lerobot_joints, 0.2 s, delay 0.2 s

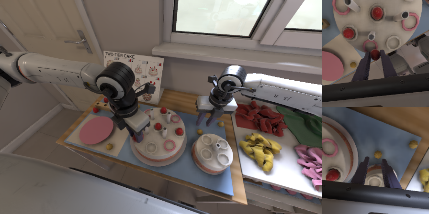R joints 89 30 -95 100 -96 82 -120, 470 -101 119, 8 2 -100, 18 -98 0, 36. L joints 95 48 -93 135 -87 89 -117, 308 164 162, 0 2 -100, -41 -91 -2, 29. Torso joints 307. Base. Camera 146 20 553, 64 17 -75, 26 -97 0
{"right_j1.pos": 88.8, "right_j2.pos": 30.1, "right_j3.pos": -94.8, "right_j4.pos": 99.7, "right_j5.pos": -95.6, "right_j6.pos": 82.5, "right_j7.pos": -120.5, "right_grip.pos": 28, "left_j1.pos": 94.6, "left_j2.pos": 48.0, "left_j3.pos": -92.6, "left_j4.pos": 135.2, "left_j5.pos": -87.5, "left_j6.pos": 89.3, "left_j7.pos": -117.3, "left_grip.pos": 22, "t1.pos": 306.7, "forward.pos": 0.0, "left.pos": 0.0, "turn_left.pos": 0.0}

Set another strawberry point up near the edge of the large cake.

{"right_j1.pos": 84.3, "right_j2.pos": 29.9, "right_j3.pos": -97.2, "right_j4.pos": 96.2, "right_j5.pos": -99.4, "right_j6.pos": 78.4, "right_j7.pos": -122.0, "right_grip.pos": 28, "left_j1.pos": 92.4, "left_j2.pos": 35.2, "left_j3.pos": -92.7, "left_j4.pos": 132.5, "left_j5.pos": -89.5, "left_j6.pos": 87.9, "left_j7.pos": -113.2, "left_grip.pos": 21, "t1.pos": 306.8, "forward.pos": 0.1, "left.pos": 0.0, "turn_left.pos": 0.0}
